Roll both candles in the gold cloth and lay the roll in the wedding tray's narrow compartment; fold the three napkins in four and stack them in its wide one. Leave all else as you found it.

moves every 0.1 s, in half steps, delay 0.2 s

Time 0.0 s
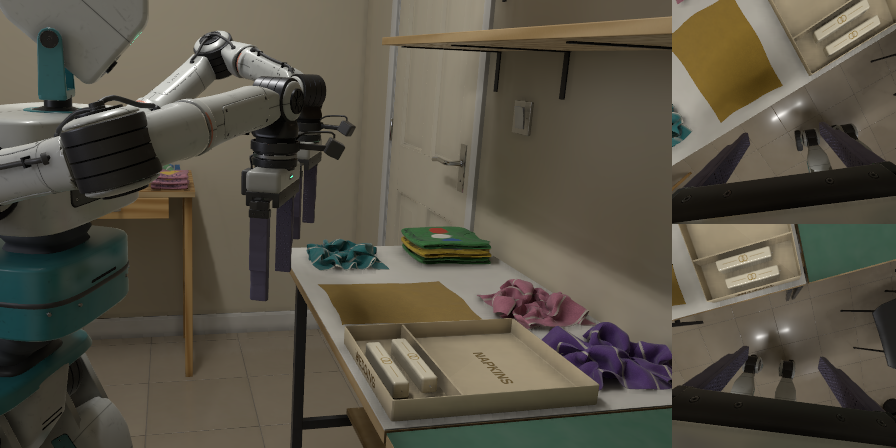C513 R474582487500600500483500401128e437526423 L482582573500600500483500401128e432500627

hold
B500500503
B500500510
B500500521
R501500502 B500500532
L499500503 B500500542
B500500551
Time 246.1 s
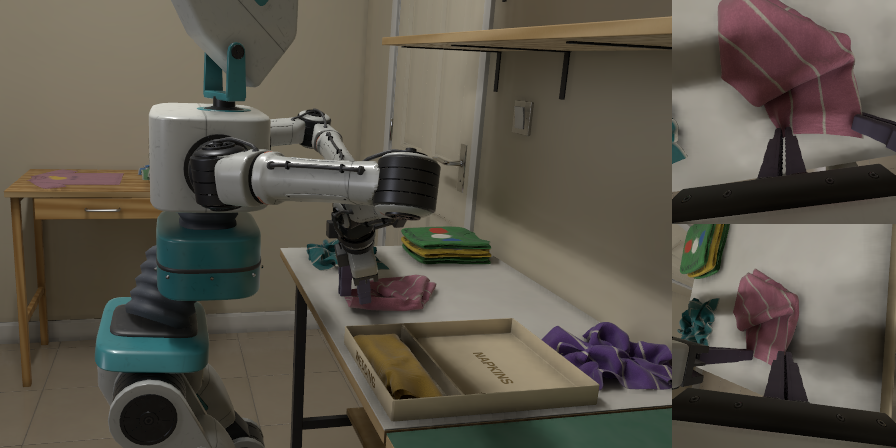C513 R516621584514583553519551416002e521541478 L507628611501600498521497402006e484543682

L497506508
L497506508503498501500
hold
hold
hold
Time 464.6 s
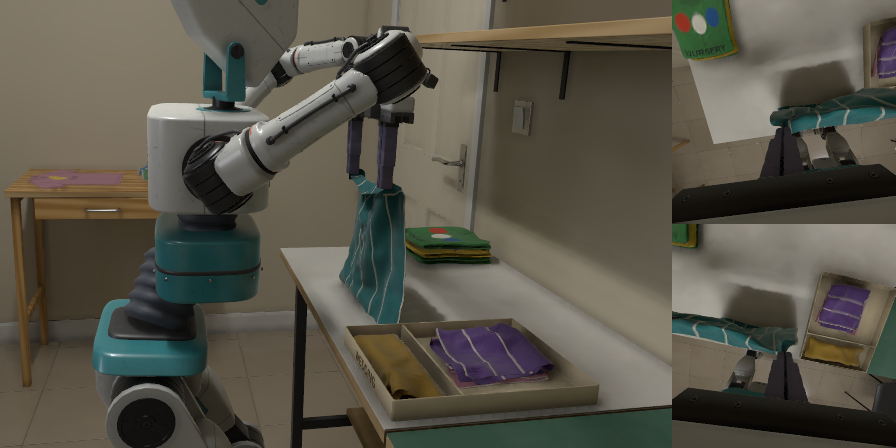C513 R522559570500600500528500404002e514502496 L509562630499600500521500402002e459506685

R539522509 L539522509e518502490
R539522509 L541522508
R538528507501500497500 L538528507
R536534508500500496500 L536534508501500497500
R536536508500500496500 L536534508500500496500
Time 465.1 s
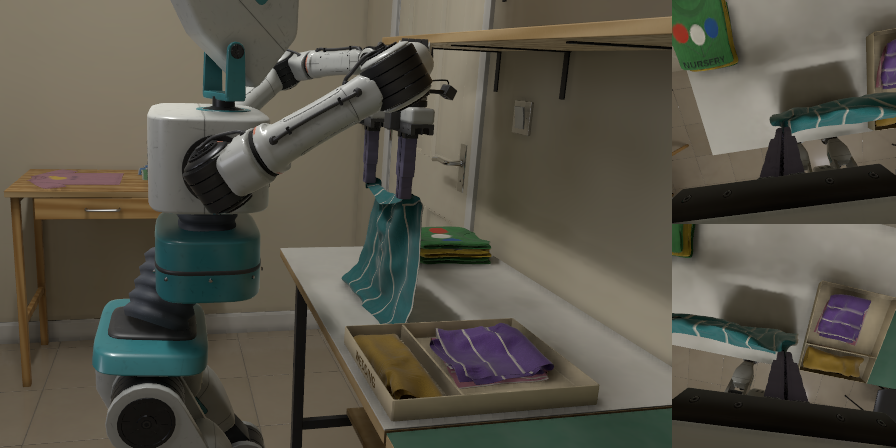C513 R533565573500600500528500404002e517506500 L520568632500600500521500402002e465508683

R536536508 L536534508
R536536508501500497500 L536536508500500496500
R538536507503500497500 L536536508
R536536508502500495500 L536534508501500497500
R536536508 L538534507503500497500
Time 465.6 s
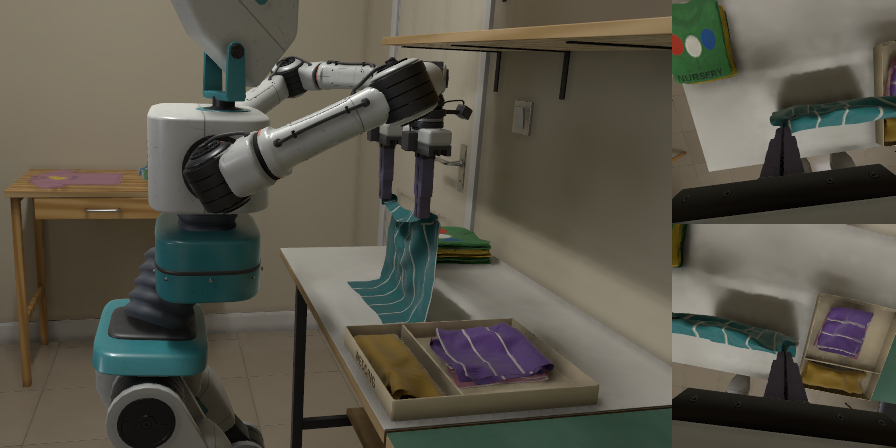C513 R542574575502600500528500404002e520510502 L529577634503600500521500402002e469512682

R536536508e506514515 L538536507502500495500e518510490
R534534507501500497500 L534534507e514508492
R521520504 L519520505
hold
hold
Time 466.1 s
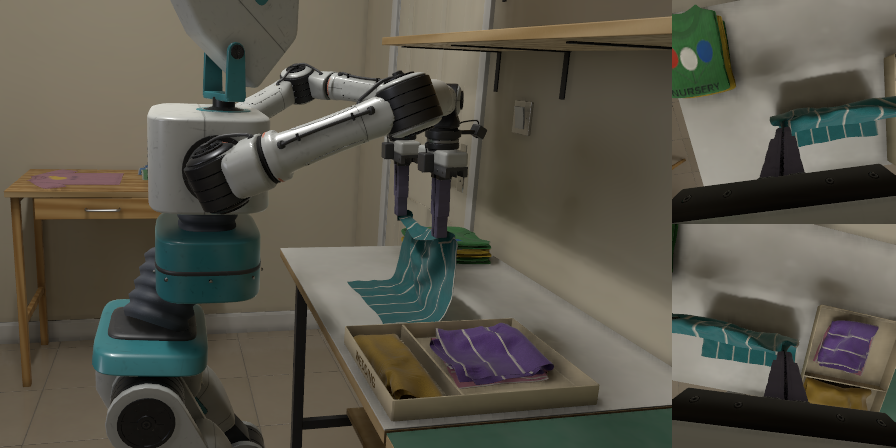C513 R552584577505600501528500404002e523515505 L539587636505600501521500402002e475515680

hold
hold
hold
hold
hold
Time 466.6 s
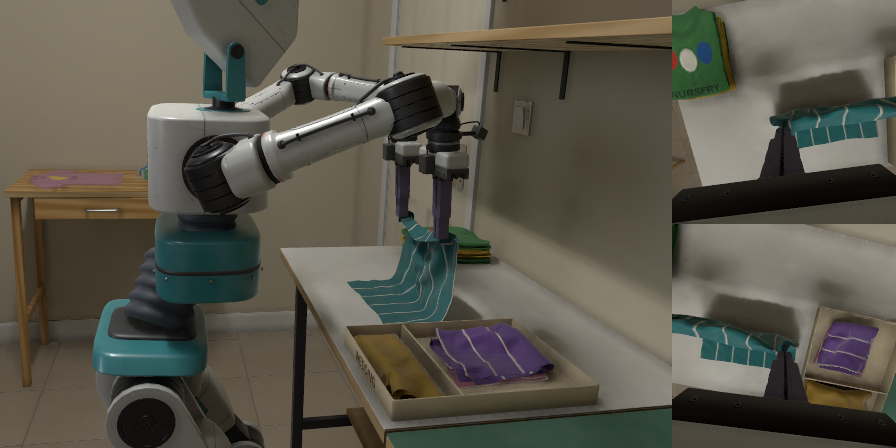C513 R552584577505600501528500404002e523515505 L539587636505600501521500402002e475515680

hold
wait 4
R518516501499500498500 L517514499499500498500
R535530500501500497500 L533528501500498496500
R541538500500500496500 L539534500
R541534500502500495500 L539532499500500496500
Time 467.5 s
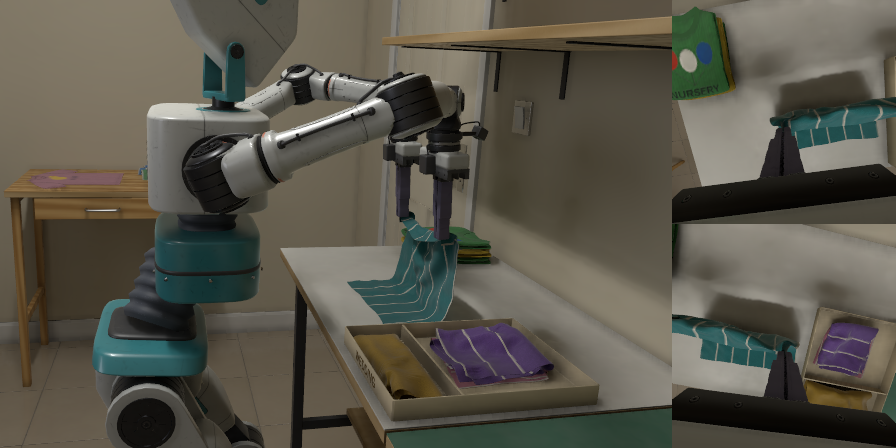C513 R554586577506600501528499404002e524517506 L541588636506600501521500402002e476517679

R539534500502500495500 L539530500501500493500
R540534502502500495500 L539532500
R540536502499500498500 L539532500500500500500
R539536505499500503500 L538532503499500503500
R537536506498500505500 L537530504500500504500
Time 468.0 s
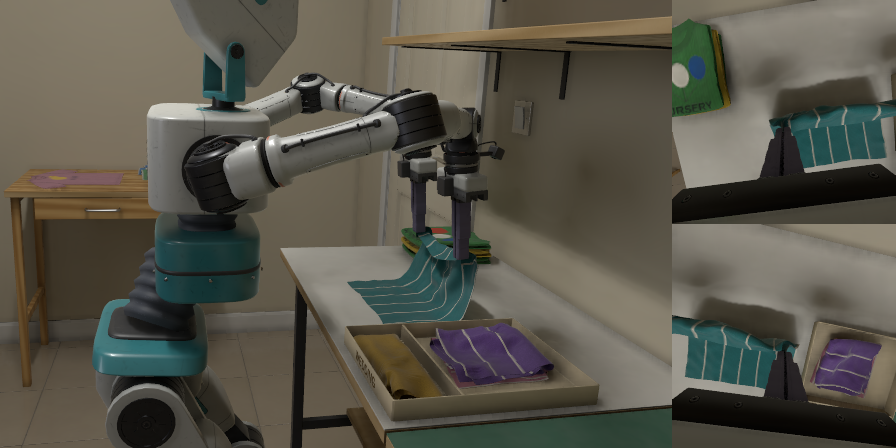C513 R564595577509600502528500404002e526522508 L551596636509600502522500402002e482521676

R539534505498500505500 L537530504498500505500
R539534505500500504500 L537530504498500505500e530524468
R532532504500500504500 L532528504498500505500e527520467
R502514499498500510500 L502510499498500510500
R471492493496500515500 L469490494497500514500
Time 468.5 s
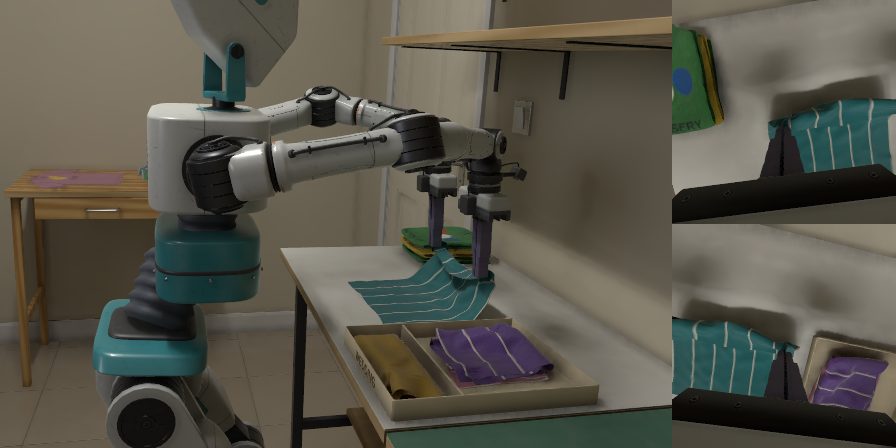C513 R575605578504600501528500404002e528531517 L561605637504600500522500402002e490528668

R452480490496500517500 L454480489498500516500
R449482487497500519500 L451482488496500517500
R451494488496500521500 L451494488495500519500
R452504490494500522500 L450506491494500522500
R450510491492500523500 L450510489495500524500
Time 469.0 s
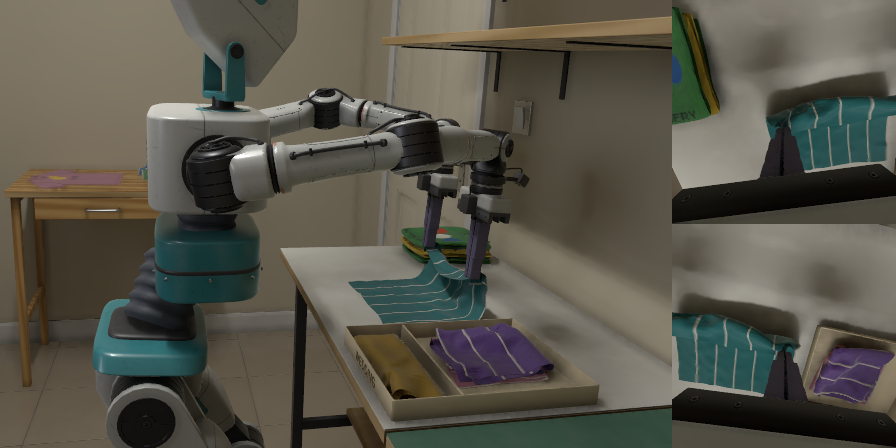C513 R568604576491600498529501404002e528532518 L554604635491600498522500402002e491529666

R451512488494500522500 L451512488494500522500e506510498
R454518489496502517500 L454518489496500517500e498506505
R454526489498502512500 L455524491498500512500e493508514
R457530490498500510500 L455528491498500512500e493510514
R458528490498500510500 L457528490498500510500
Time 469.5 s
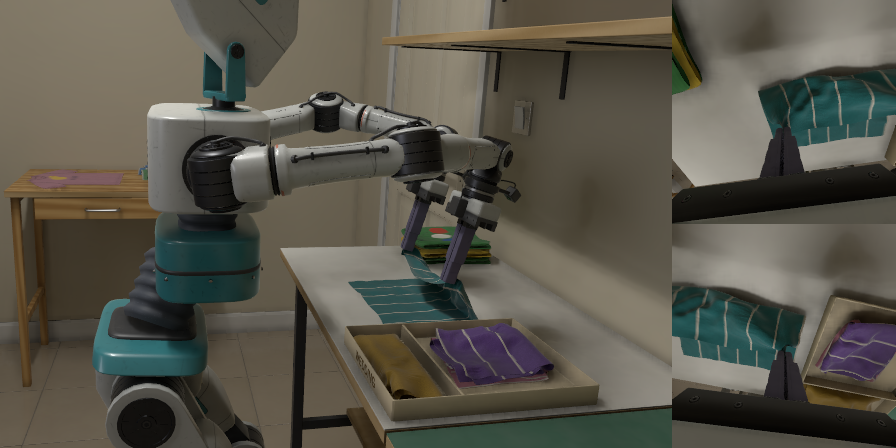C513 R554607573472596494528502404002e529536517 L540607632472596493522500403002e491532668

R461524491500500500500e501494473 L462526493500500500500
R464520492502500490500e500486459 L464520492502500490500
R464516492503500488500e499488457 L464516492503500486500
R466518493503500488500 L466518493503500486500
R471522493503500486500 L472522495503500486500
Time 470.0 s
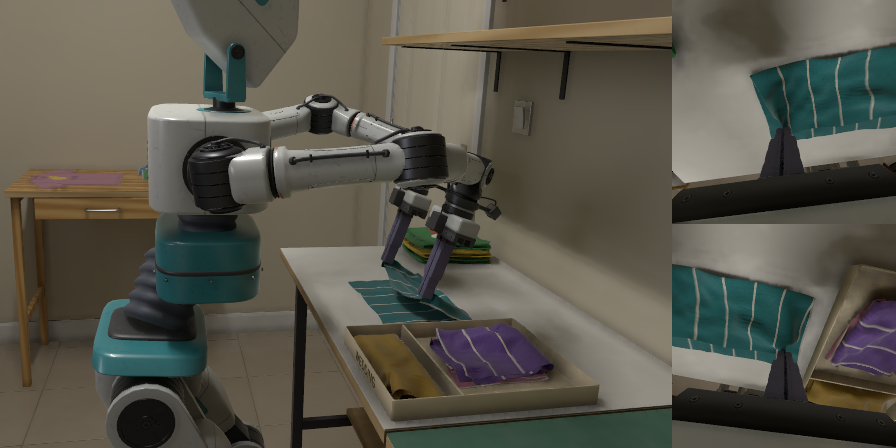C513 R543614571472596493528501404002e529535508 L529614630472596494522500403002e486531675

R473522494504500483500 L473524494504500483500
R474524496505500482500 L473524494504500483500
R476522495504500485500 L476522495502500484500
R486514497502500490500 L486514497500500491500
L495504498501500497500
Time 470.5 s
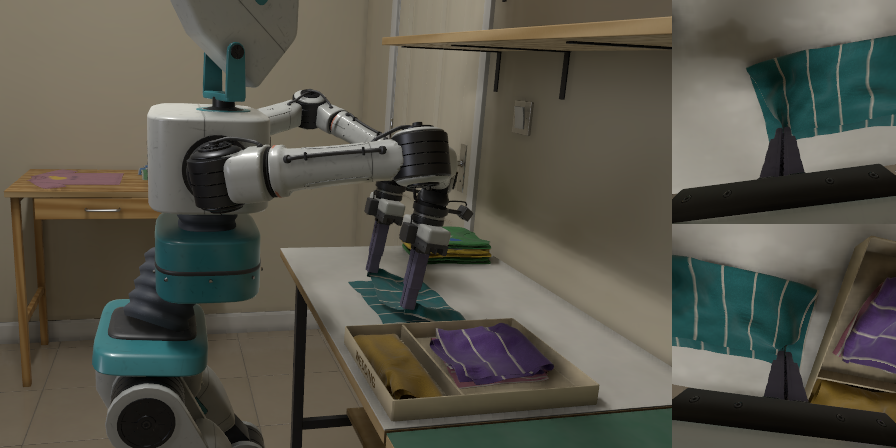C513 R536620569485599496528501404002e528534501 L521620628486599497522500402002e480530681

hold
hold
hold
R493506499500500496500 L496506500501500497500
R488512497501502493500 L493512499501500493500
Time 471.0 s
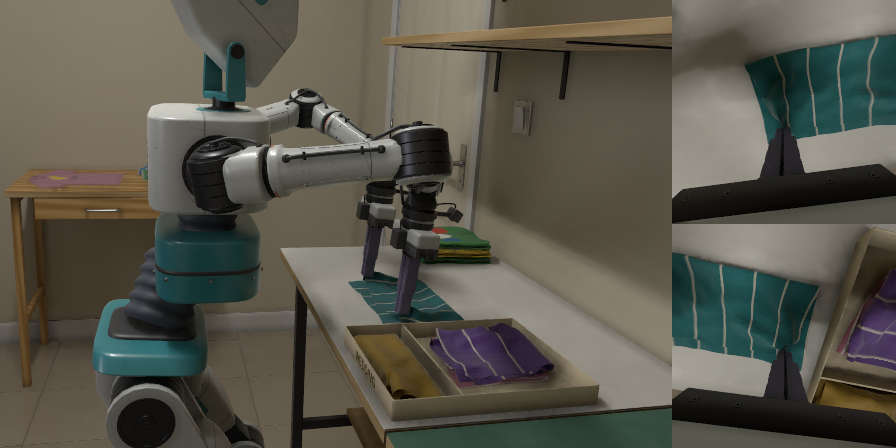C513 R534621569490599498528501404002e528533500 L520621628490599498522500402002e479530682

R487514495503502492500 L491516500502500490500
R488514497503502492500 L490516498502500490500
R490514498501502493500 L490514498
R495512498502500495500 L493510499500500496500e498498501
R495512498502500495500 L496510500500500496500e498496501
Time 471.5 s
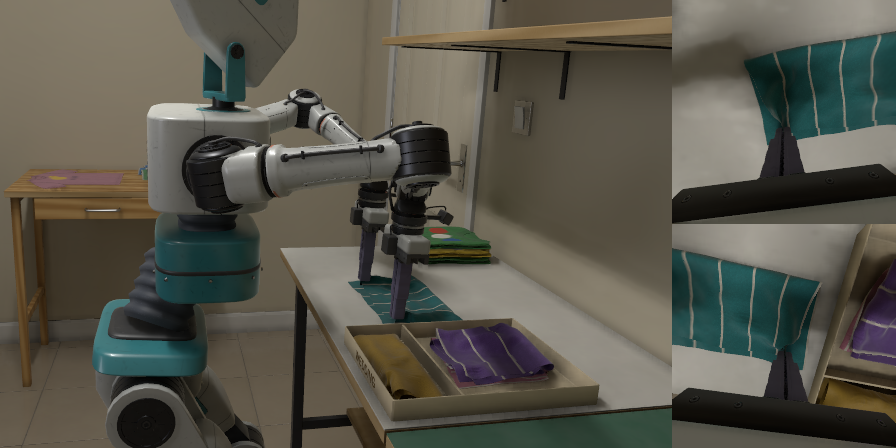C513 R531625568496600499527500404002e527533498 L517625628497600499522500402002e477531684

R494512496500500496500 L497510497500500496500
L497508499
hold
L500500500
hold
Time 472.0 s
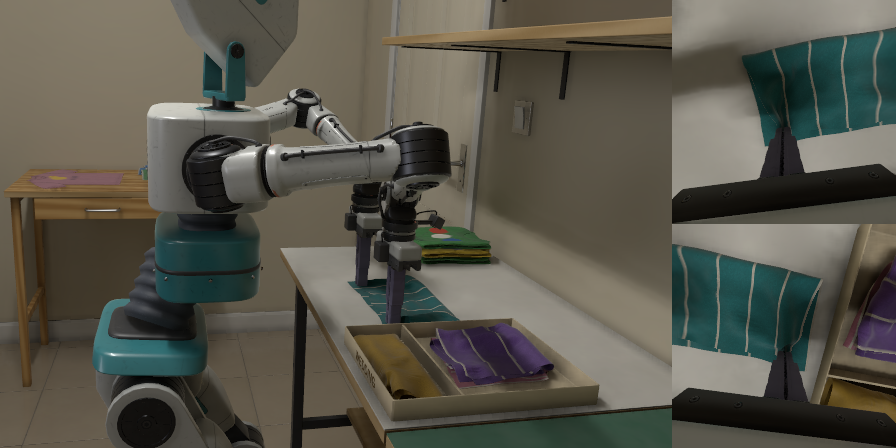C513 R530627568500600500527500404002e527533497 L516627627500600500522500402002e477530684

hold
R500502500
L500502500
R500504500 L500504500
R500504500500500500510 L500504500500500500505
R501500497500500500506 L499500503
R502496495500500500509 L498496505500500500508
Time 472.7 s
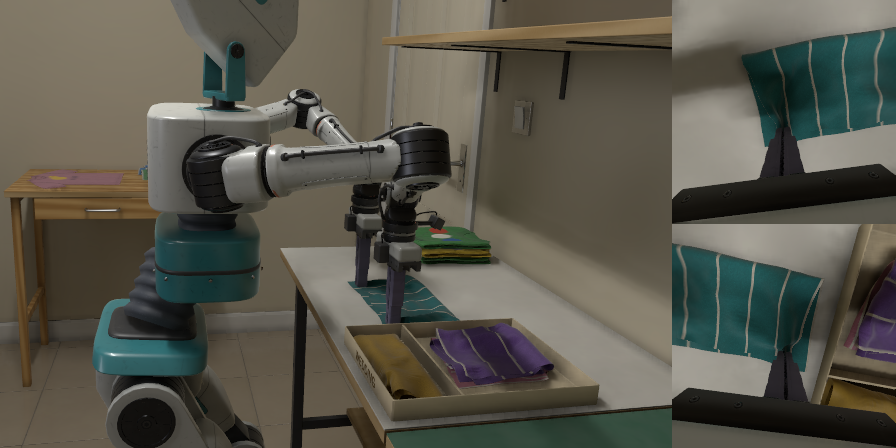C513 R530628568500600500527500404002e527533497 L516628627500600500522500402002e477531684

R501498493 L499498507
R501502493500500500505 L499502507500500500511
R501502493 L499502507
R501502493500500500516 L499502507500500500505
R502502495 L499504507
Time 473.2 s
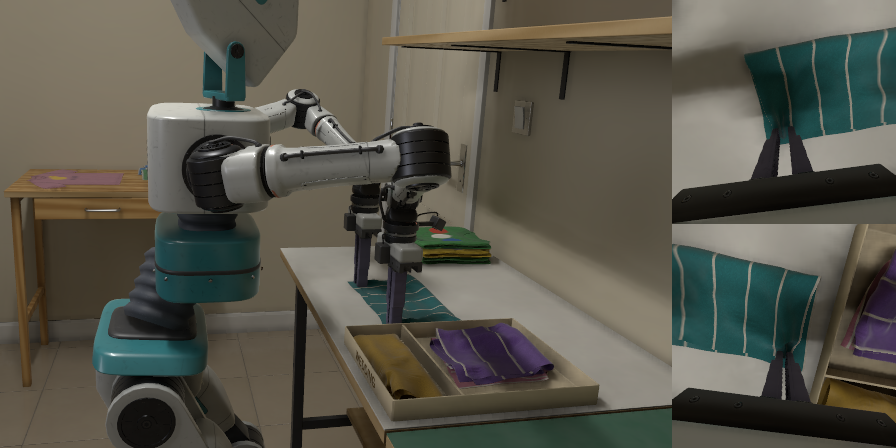C513 R530627566500600500527500404011e527533496 L516628629500600500522500402016e476531685

R502502495500500500505 L499504507500502500506
R501500493 L499504507
R501502493500500500505 L499504507502500499505
R502502495 L497504508
R502502495 L497502508
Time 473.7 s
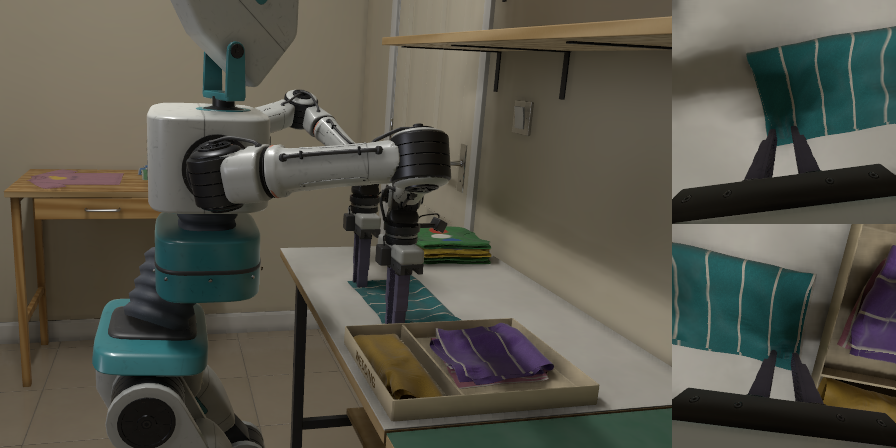C513 R530628564500600500527500404032e527534494 L516628631500600500521500402032e475531686

hold
L499504503
hold
hold
R500502500
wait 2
R500486500 L501486502
R498468501 L502470504
